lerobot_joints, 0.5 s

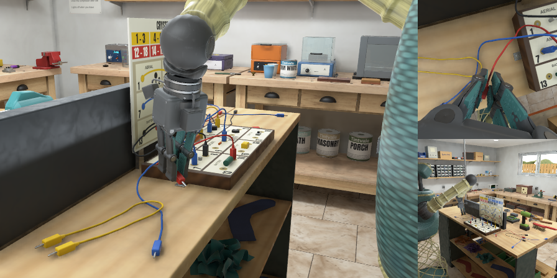R joints 124 6 65 119 -78 -64 122, 524 158 965, 20 -6 -98, -30 -95 0, 11. Torso joints 604. Base. Camera 52 684 1219, 57 -77 -27, -80 -60 2
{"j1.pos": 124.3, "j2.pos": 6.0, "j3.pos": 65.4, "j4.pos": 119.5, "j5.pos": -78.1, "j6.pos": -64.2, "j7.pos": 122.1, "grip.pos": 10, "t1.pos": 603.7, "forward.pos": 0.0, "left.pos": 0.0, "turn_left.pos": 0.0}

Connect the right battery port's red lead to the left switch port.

{"j1.pos": 124.9, "j2.pos": 12.8, "j3.pos": 64.3, "j4.pos": 127.8, "j5.pos": -93.0, "j6.pos": -58.4, "j7.pos": 97.5, "grip.pos": 0, "t1.pos": 604.4, "forward.pos": 0.0, "left.pos": 0.0, "turn_left.pos": 0.0}
